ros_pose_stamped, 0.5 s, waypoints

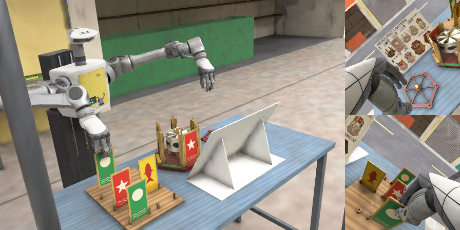R 603 -525 192, 0 0 -100, 92 -39 0, 0, tips 17 41 134, 26 56 136, 8 57 135, -11 42 65. L 725 178 252, 0 0 -100, -82 57 0, 40, tips 14 -23 134, 26 -78 135, 7 -79 135, -11 -43 71. Base. Camera 1340 -1319 728, -45 82 -36, 89 46 -7
right_pose: {position: {x: 0.6028, y: -0.5247, z: 0.1919}, orientation: {x: 0.833, y: 0.554, z: 0.001, w: 0.001}}
right_gripper: {position: 0.0000}
right_thumb: {thumb_x: 0.0170, thumb_y: 0.0411, thumb_z: 0.1339}
right_index: {index_x: 0.0258, index_y: 0.0564, index_z: 0.1356}
right_middle: {middle_x: 0.0075, middle_y: 0.0568, middle_z: 0.1350}
right_ring: {ring_x: -0.0111, ring_y: 0.0422, ring_z: 0.0654}
left_pose: {position: {x: 0.7248, y: 0.1777, z: 0.2520}, orientation: {x: -0.464, y: 0.886, z: 0.000, w: 0.000}}
left_gripper: {position: 0.0396}
left_thumb: {thumb_x: 0.0140, thumb_y: -0.0230, thumb_z: 0.1344}
left_index: {index_x: 0.0260, index_y: -0.0785, index_z: 0.1354}
left_middle: {middle_x: 0.0071, middle_y: -0.0791, middle_z: 0.1354}
left_ring: {ring_x: -0.0106, ring_y: -0.0433, ring_z: 0.0711}
base: {forward: 0.0000, left: 0.0000, turn_left: 0.000}

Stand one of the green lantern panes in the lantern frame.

right_pose: {position: {x: 0.6221, y: -0.4823, z: 0.2180}, orientation: {x: 0.874, y: 0.486, z: 0.000, w: 0.003}}
right_thumb: {thumb_x: 0.0186, thumb_y: 0.0544, thumb_z: 0.1293}
right_index: {index_x: 0.0237, index_y: 0.0486, index_z: 0.1327}
right_middle: {middle_x: 0.0067, middle_y: 0.0509, middle_z: 0.1321}
right_ring: {ring_x: -0.0111, ring_y: 0.0420, ring_z: 0.0657}
left_pose: {position: {x: 0.7246, y: 0.1775, z: 0.2522}, orientation: {x: -0.464, y: 0.886, z: -0.001, w: 0.000}}
left_gripper: {position: 0.0398}
left_thumb: {thumb_x: 0.0142, thumb_y: -0.0223, thumb_z: 0.1343}
left_ring: {ring_x: -0.0108, ring_y: -0.0431, ring_z: 0.0714}
